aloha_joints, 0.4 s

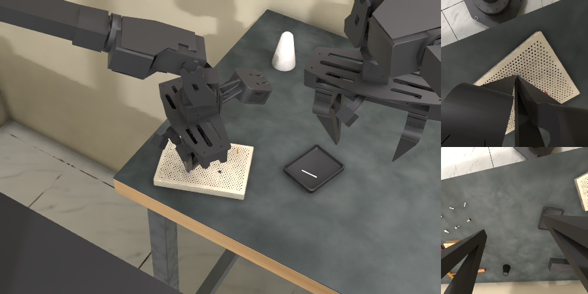R joints 45 16 81 -6 85 41, 380 -180 198, 5 -9 -99, -7 99 -10, 66. L joints 55 40 72 0 67 21, 361 49 33, 1 0 -100, 56 83 0, 1. Camera -139 -268 732, 59 32 -74, 51 -86 3
[0.951, 0.701, 1.259, -0.003, 1.178, 0.362, 0.01, 0.784, 0.273, 1.407, -0.102, 1.489, 0.719, 1.00]

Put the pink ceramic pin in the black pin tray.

[0.951, 0.669, 1.234, -0.003, 1.233, 0.361, 0.00, 0.784, 0.273, 1.407, -0.102, 1.489, 0.719, 1.00]
